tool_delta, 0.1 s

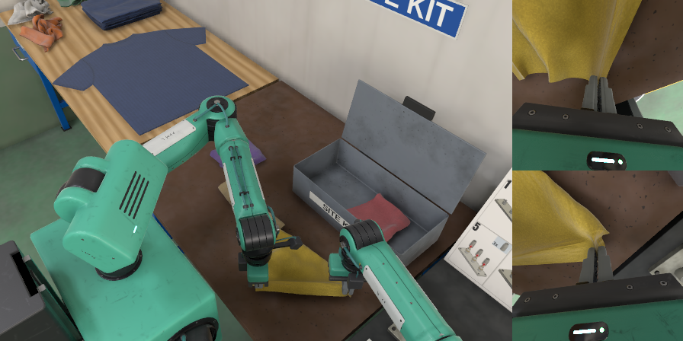R 206 963 530, -1 100 0, 100 1 -5, 3. L -13 966 554, 1 100 0, 2 0 -100, 3. Base. Camera 1012, -1 71 70, 100 2 0

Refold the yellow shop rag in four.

R493498465499500506503 L500497469500500506503 B500500500
